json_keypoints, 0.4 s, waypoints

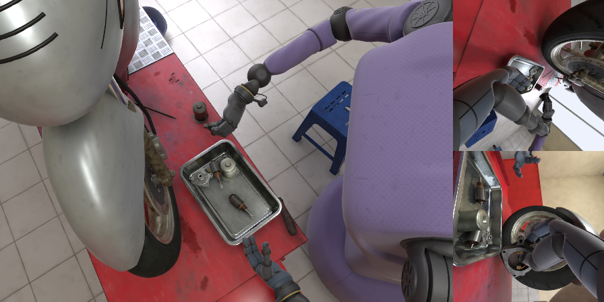R 658 -110 515, 69 34 -64, -13 93 35, 2, tips 17 29 105, 26 47 106, 7 47 106. L 473 204 538, 46 -80 40, -45 18 87, 81, tips 17 8 105, 26 -89 106, 7 -89 106. Camera 477 342 1386, 14 -40 -91, -97 -23 -5
{"right": {"points": [575.6, -151.0, 592.3, 659.4, -120.6, 511.1, 656.5, -99.7, 519.0], "thumb": [16.6, 29.0, 105.2], "index": [26.3, 47.1, 106.4], "middle": [7.2, 47.1, 106.4]}, "left": {"points": [418.2, 299.6, 489.9, 450.0, 213.1, 582.0, 495.8, 195.0, 493.4], "thumb": [16.9, 8.2, 105.1], "index": [26.3, -88.8, 106.3], "middle": [7.2, -88.8, 106.3]}}

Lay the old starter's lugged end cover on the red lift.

{"right": {"points": [617.3, -185.7, 550.8, 697.8, -163.1, 464.2, 698.8, -144.8, 472.2], "thumb": [18.7, 44.7, 100.0], "index": [26.3, 35.3, 100.4], "middle": [7.2, 40.8, 103.4]}, "left": {"points": [418.0, 299.7, 489.8, 449.9, 213.2, 581.9, 495.7, 195.1, 493.4], "thumb": [16.8, 9.0, 104.7], "index": [26.3, -88.9, 106.8], "middle": [7.2, -88.9, 106.2]}}
